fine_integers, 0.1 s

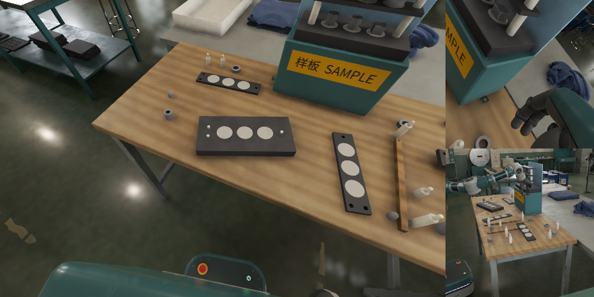R 592 -524 232, -2 0 -100, 97 26 -2, 33, tips 15 23 124, 24 71 125, 6 71 125, -10 40 66, -21 39 60. Base. Camera 123 9 505, 54 10 -83, 17 -99 0
59176,-52381,23242,-19055,-24782,230,3281,1525,2297,12423,2389,7097,12513,600,7058,12517,-962,4018,6600,-2073,3911,5961,0,0,0

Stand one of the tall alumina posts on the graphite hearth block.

59148,-52449,23228,-19052,-24775,217,3277,1514,2285,12400,2386,7104,12510,601,7007,12491,-976,4095,6629,-2131,3912,5961,8,2884,7
